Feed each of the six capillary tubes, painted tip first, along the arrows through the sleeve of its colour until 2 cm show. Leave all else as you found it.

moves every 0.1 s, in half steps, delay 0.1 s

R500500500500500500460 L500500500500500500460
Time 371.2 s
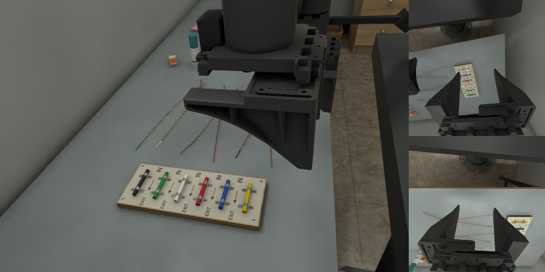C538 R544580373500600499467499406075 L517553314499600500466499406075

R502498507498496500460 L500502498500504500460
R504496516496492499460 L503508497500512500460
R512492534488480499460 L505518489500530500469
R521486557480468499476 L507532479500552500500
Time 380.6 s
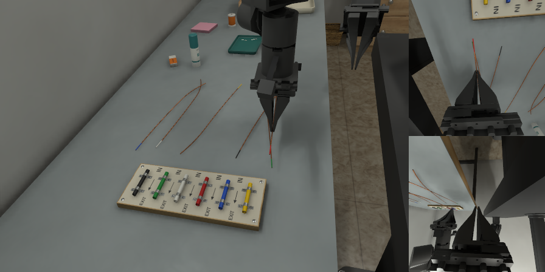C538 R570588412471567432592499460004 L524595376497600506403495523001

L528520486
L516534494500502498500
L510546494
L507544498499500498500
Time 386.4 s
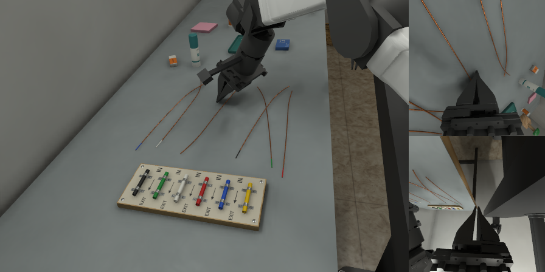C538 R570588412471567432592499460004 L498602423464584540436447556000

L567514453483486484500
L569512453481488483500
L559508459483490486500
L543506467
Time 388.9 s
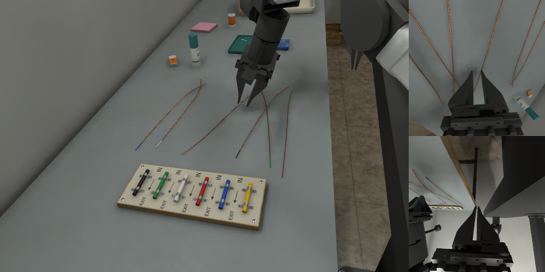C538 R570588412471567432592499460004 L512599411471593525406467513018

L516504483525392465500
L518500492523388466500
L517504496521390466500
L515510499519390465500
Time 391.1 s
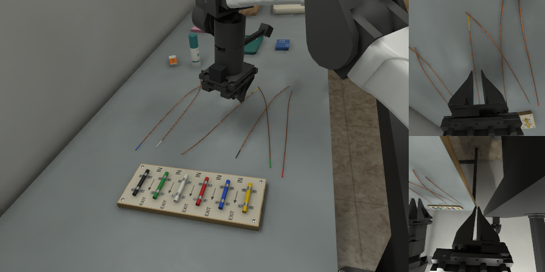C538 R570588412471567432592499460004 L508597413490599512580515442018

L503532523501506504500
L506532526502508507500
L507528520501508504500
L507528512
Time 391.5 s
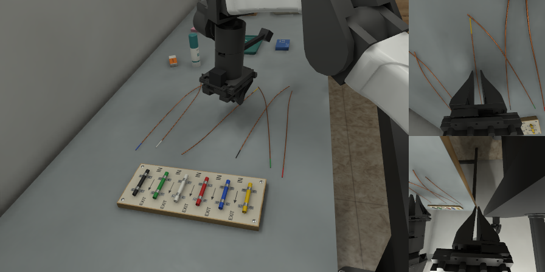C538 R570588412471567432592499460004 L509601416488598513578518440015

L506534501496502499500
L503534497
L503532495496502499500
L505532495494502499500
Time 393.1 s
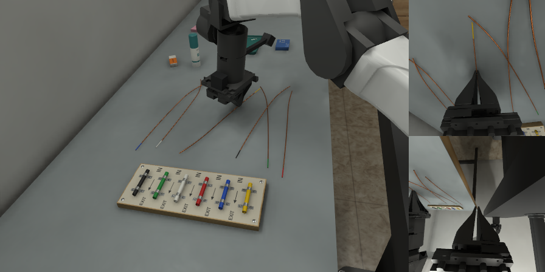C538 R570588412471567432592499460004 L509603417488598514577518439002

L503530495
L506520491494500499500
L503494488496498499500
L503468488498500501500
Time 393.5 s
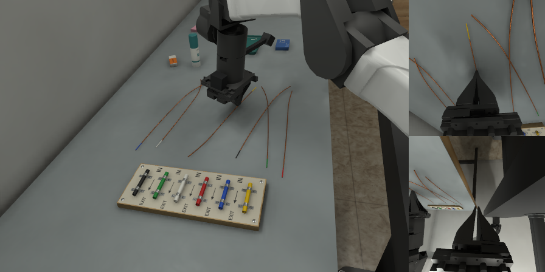C538 R570588412471567432592499460004 L509603417488598515577519439000

L508442483500504502500
L511422482501512504500
L519422482501528506500
L519438480500546510500
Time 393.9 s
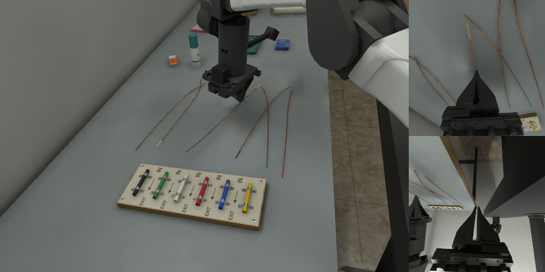C538 R570588412471567432592499460004 L511597414488598513574517435000

L528464472493564511500
L533482465489578510500
L534490461487584509500
L534490455487588509500
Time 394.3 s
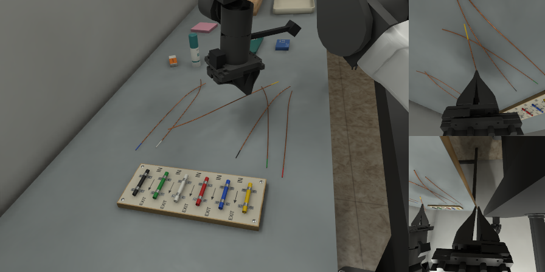C538 R570588412471567432592499460004 L515592409488598513541517410000

L530488454489590510500
L521486456492590508500
L514488458492590508500
L512488460492588508500
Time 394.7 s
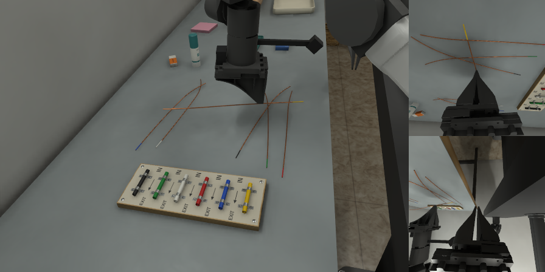C538 R570588412471567432592499460004 L520593400491599510483509402000

L508488461494588507500
L503486462494590507500
L498486465494590507500
L495488468495588505500
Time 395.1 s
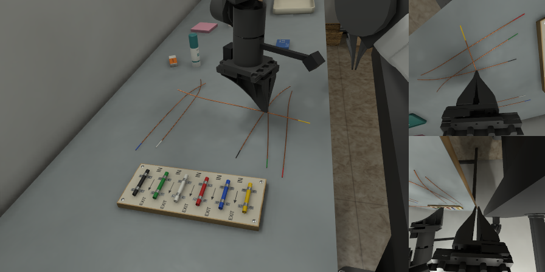C538 R570588412471567432592499460004 L521593391493599508432501426000

L493486471497590505500
L490486475497590505500
L488484483497588503500
L487486486497586503500
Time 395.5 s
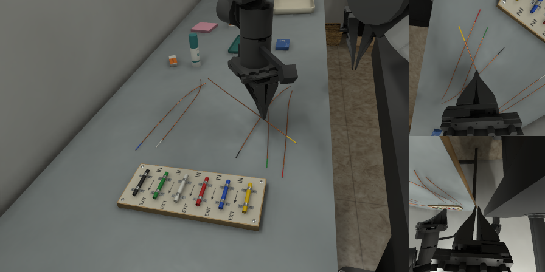C538 R570588412471567432592499460004 L519593385494600506403496475000

L488488491498574501500
L492492490500560502500
L494498490502540500500
L496504484502524500500
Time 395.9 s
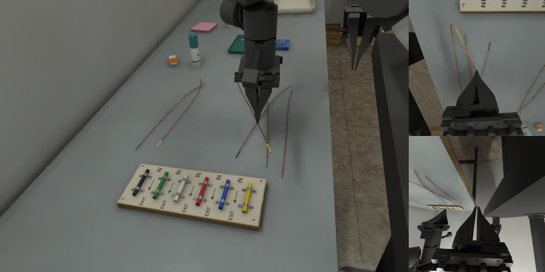C538 R570588412471567432592499460004 L516593382496600504402495520000

L494508482
L493510480
L491508479
L490504481
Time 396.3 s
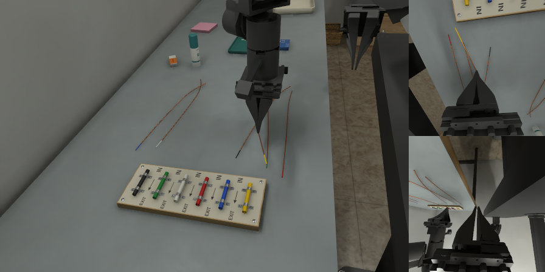C538 R570588412471567432592499460004 L515597378496600504404496527000

L494500490
L497496495504500501500
L498494501
hold
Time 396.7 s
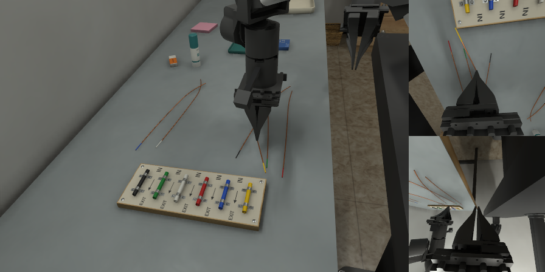C538 R570588412471567432592499460004 L515599376496600504404495526000

hold
L498490501504504501500
L500490502504508501500
L500492500504514501500
L500494498506522501500
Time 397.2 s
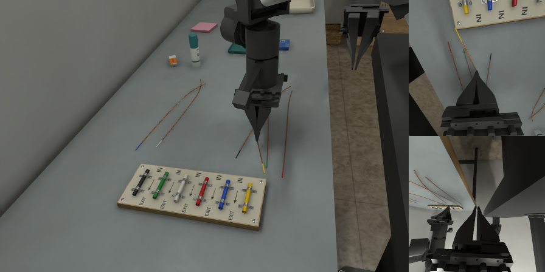C538 R570588412471567432592499460004 L515599376496600504404495529000

L503494497506528501500
L505494497506532501500
L506494499505530503500
L506496499505526503500
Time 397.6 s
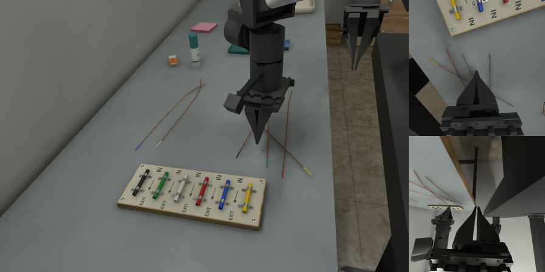C538 R570588412471567432592499460004 L515599374496600505411494545000

L506494501504518501500
hold
hold
R500500500500500500500 L502500499500490500500
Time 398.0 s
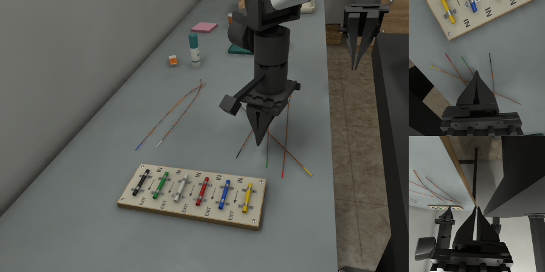C538 R570588412471567432592499460004 L516600374496600506415494553000

L508500500500478498500
L519498505501454496500
L527498509503432495510
L537500515502412492500
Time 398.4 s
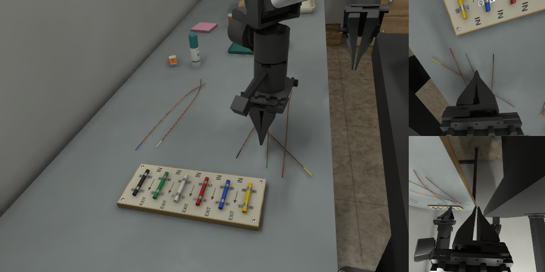C538 R570588412471568432592499460004 L517599373497600506406495535000

L547504518500400490500
L546504522500408492500
L538504520499426494500
L527504517499450494500
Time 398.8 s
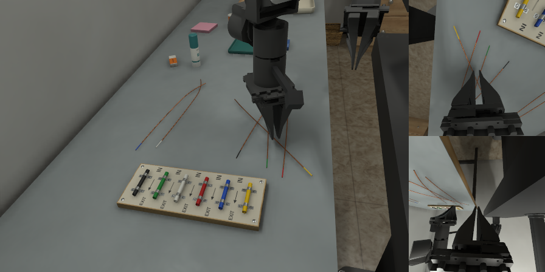C538 R570588412471567432592499460004 L525599376497600506403499476010

L516504512499472496500
hold
hold
L505506503499498498500
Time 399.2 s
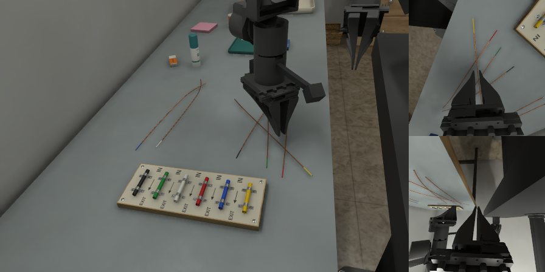C538 R570588412471567432592499460004 L527599378498600506409500459010

hold
hold
hold
L499516504500498498500
L492526508500496498500
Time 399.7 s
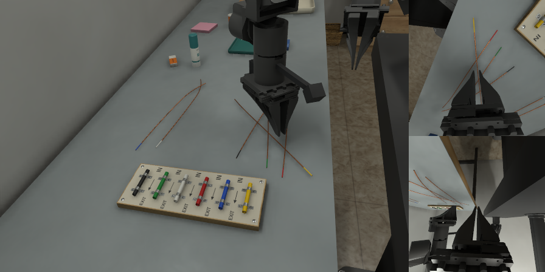C538 R570588412471567432592499460004 L527599378498600506409500459010

L491532510
L490532508500496498500
L490526506
L491522504
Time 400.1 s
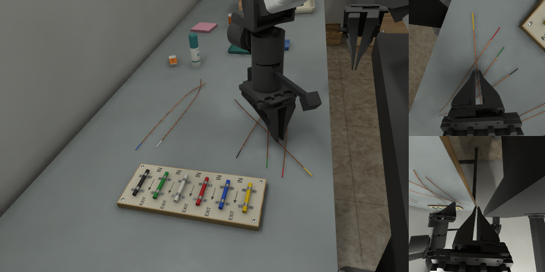C538 R570588412471567432592499460004 L525603379498600506409501458010

L496522499
L501526496497498497500
L504528491
L504528491
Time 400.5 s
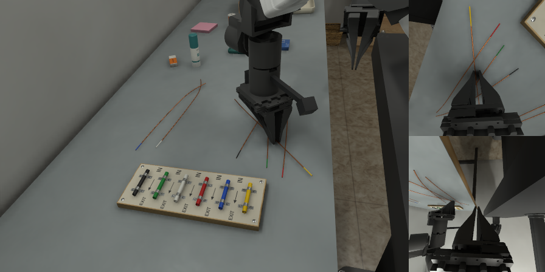C538 R570588412471567432592499460004 L524605380497600507410500457010

L504532491
L503534488
L503536488495498497500
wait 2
L503534488495498497497
hold
L505536489495498495497
hold
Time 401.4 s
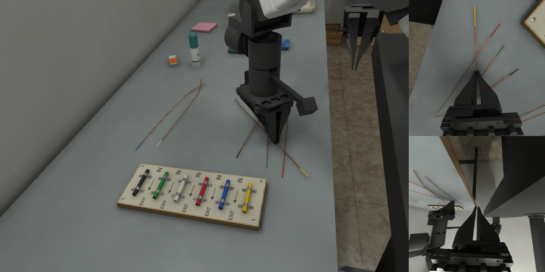C538 R570588412471567432592499460004 L524605380497600507410500457004

L505534489
L504526491
L506516493497500497500
L506490499
L505462503500502500500
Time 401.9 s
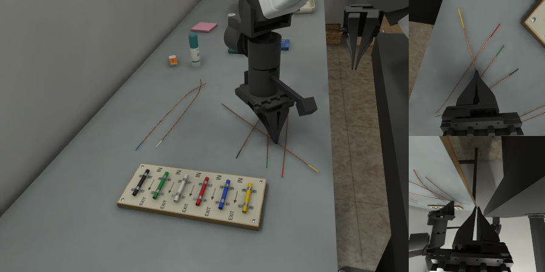C538 R570588412471567432592499460004 L525605380497600507410501457000

L504440509502510500500
L498430516503520503500
L488434522505538505500
L477450525502556507500
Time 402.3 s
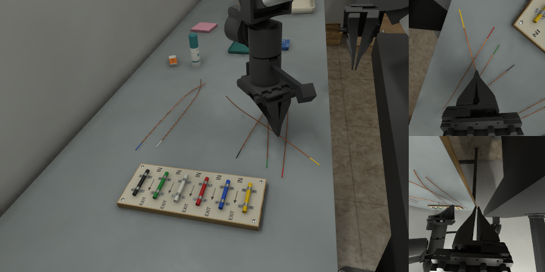C538 R570588412471567432592499460004 L525598379499600504407500465000

L471472526499570506500
L466492522494574507500
L470514513491564504500
L475524500489552503500
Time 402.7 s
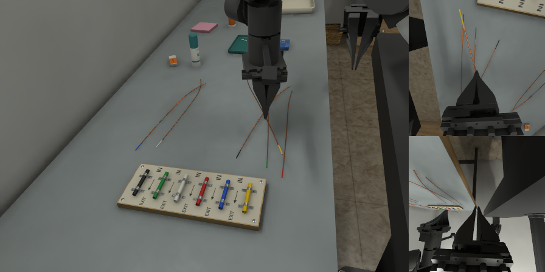C538 R570588412471567432592499460004 L519592384496600506400496507000

L484526488493532502500
L489522479
L495522470498506501500
L492508473501502502500
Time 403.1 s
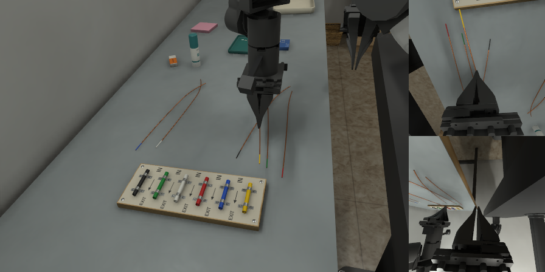C538 R570588412471567432592499460004 L517598382497600502403496526000

L487492485505500505500
L487486495
hold
L492488500
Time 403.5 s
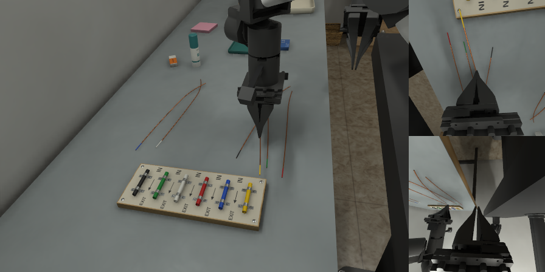C538 R570588412471567432592499460004 L516600379496600502403496526000

hold
hold
L490494500505502495500
L484498496509504488500
L483498496510504486500
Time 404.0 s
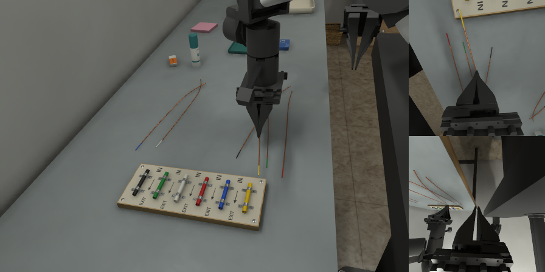C538 R570588412471567432592499460004 L516600379499600504404498526000

L484496496509504488500
L488496499508504492500
L490496500
hold
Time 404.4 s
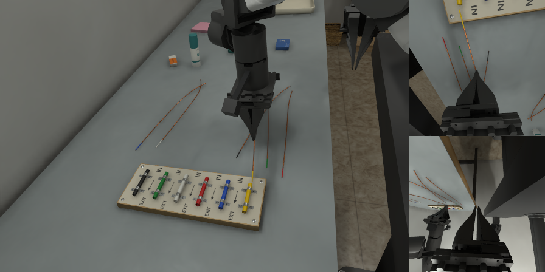C538 R570588412471567432592499460004 L513600378506600508404503528000

L496494501502500499500
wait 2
L501496506501502502500
L503496505501502504500
L493496496500494502500
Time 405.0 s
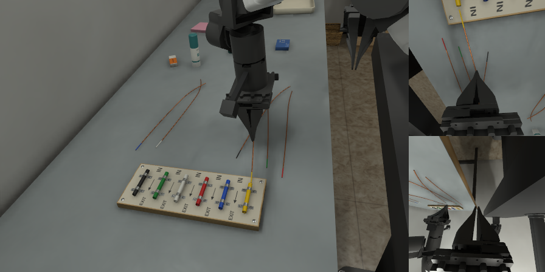C538 R570588412471567432592499460004 L513600378506600508404503529000

L484498488500488500500
L484496488500486500500
L484494490500488500500
hold
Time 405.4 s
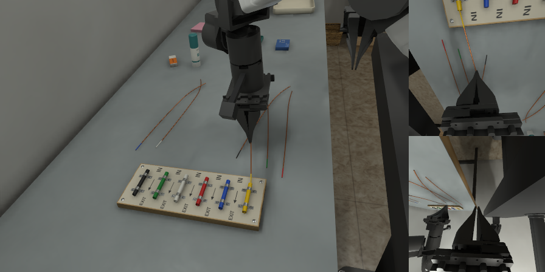C538 R570588412471567432592499460004 L511601376505600508403503523000

L488494497502494500500
hold
hold
hold
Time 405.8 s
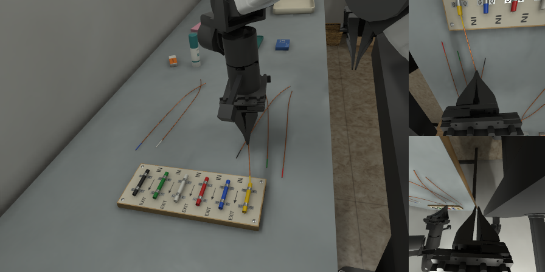C538 R570588412471567432592499460004 L510601375505600508402503521000

L498494500501500502500
L501494496501504504500
L507496487501510506500
L512492478502518511500
L513488474502524515500
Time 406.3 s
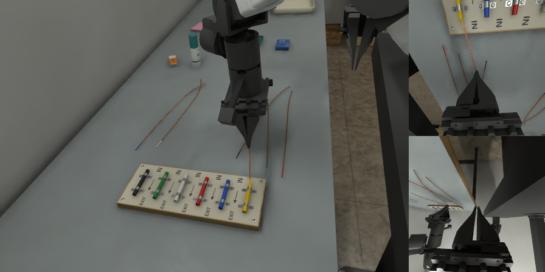C538 R570588412471567432592499460004 L511602373504600507403502524000

L511486474504526516500
L505488472503520513500
L497492468503514511500
L491494469
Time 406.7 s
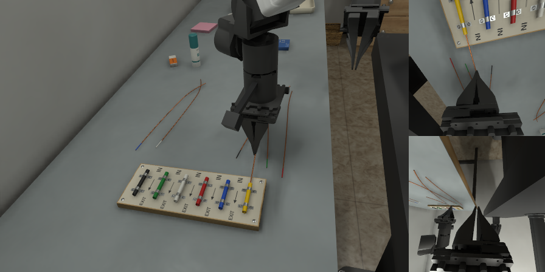C538 R570588412471567432592499460004 L512601367498600507407495537000

L489494469
L481492467501500504500
L482492463
L482492465
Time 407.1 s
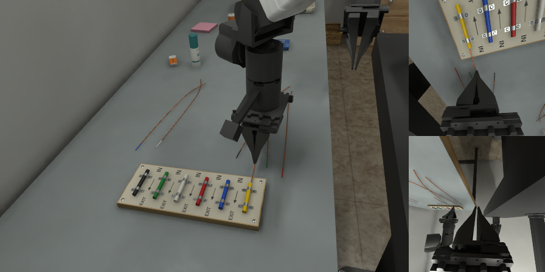C538 R570588412471567432592499460004 L511601361496600507408494539000

L484492465
L485492470
L488492474
L490492483
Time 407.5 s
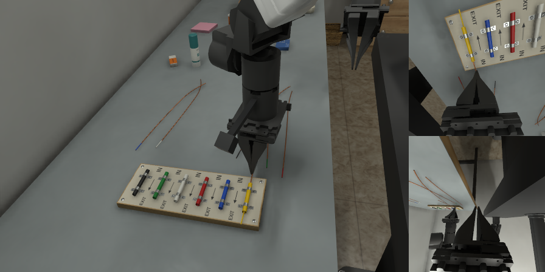C538 R570588412471567432592499460004 L509601355496600507408494539000

L492492490
hold
hold
hold
L496490501501500502514
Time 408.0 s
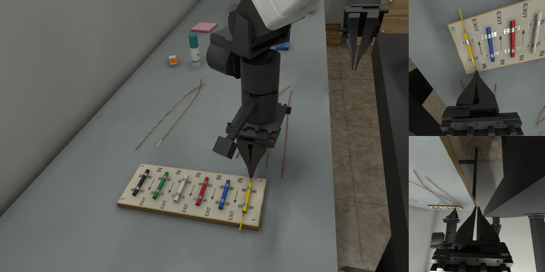C538 R570588412471567432592499460004 L509601353496600507408494539000

hold
L494490501
hold
hold
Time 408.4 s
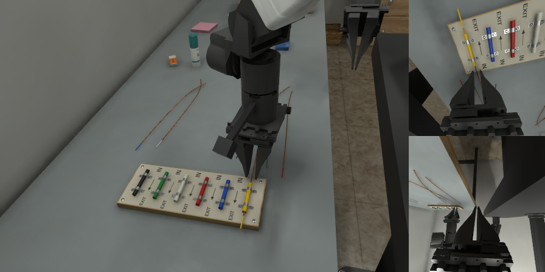C538 R570588412471567432592499460004 L509601353496600507408494539014

hold
hold
hold
L495482505503500503500
L493474511503502505500
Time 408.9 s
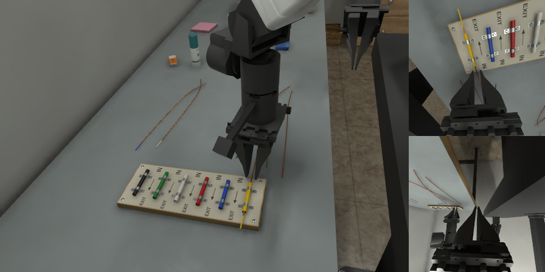C538 R570588412471567432592499460004 L509601353496600507408494539014

L485466527506504508500
L471464551512510511497
L457470584517520516500
L446484610519526521497
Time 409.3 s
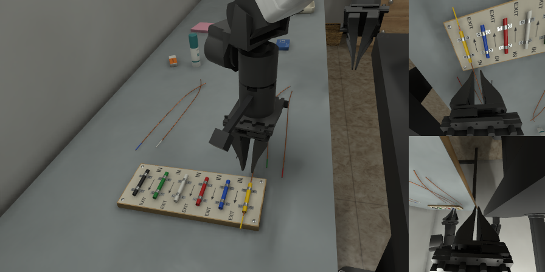C538 R570588412471567432592499460004 L507598357493599510409490541011

L441498630521530524500
L443502638520534526497
L444502643522534528500
L451500642524534529500
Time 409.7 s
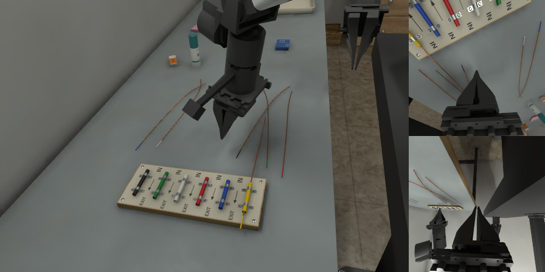C538 R570588412471567432592499460004 L497595379483595526421471553000

L458500638523532530500
L464500637521532532500
L474498632521532532500
L482496625521530530500
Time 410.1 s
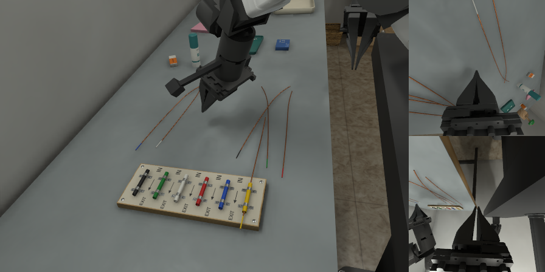C538 R570588412471567432592499460004 L489594404473585544440449562000

L486496606518524527500
L491498588513520522500
L493504564508514516500
L494512542
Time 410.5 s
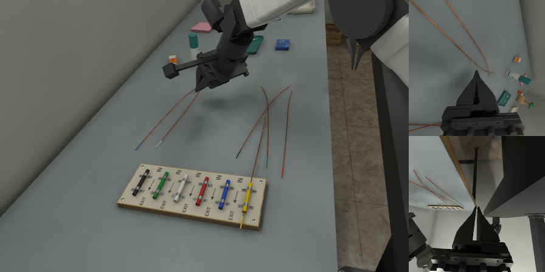C538 R570588412471567432592499460004 L486593424467574559460433563000

L496516526501504504500
L496516516
L500512508498502501500
hold
